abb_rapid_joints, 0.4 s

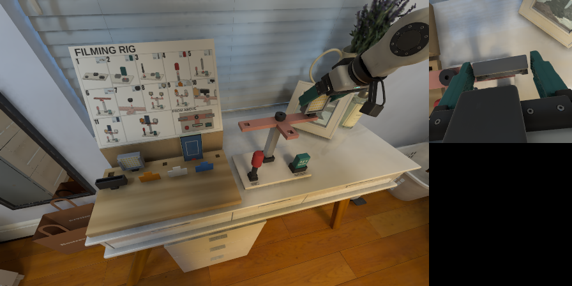R joints 56 98 -88 82 -89 58 -168, 974 -70 1014, 56 17 -81, 29 -96 0, 83. Torso joints 329. Base. Head 4 44. Camera 524 200 1254, 71 5 -70, 7 -100 0
MoveAbsJ [55.6,97.9,-88.1,82.3,-89.3,57.5,-168.2], vmax, fine, tool0;
g_MoveTo 83.3;
Set_torso [328.7];
Set_base [0.0,0.0,0.0];
Set_head [3.8,44.2];

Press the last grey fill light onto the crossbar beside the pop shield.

MoveAbsJ [56.6,99.0,-87.2,83.5,-88.5,58.4,-167.9], vmax, fine, tool0;
g_MoveTo 83.6;
Set_head [3.9,44.3];
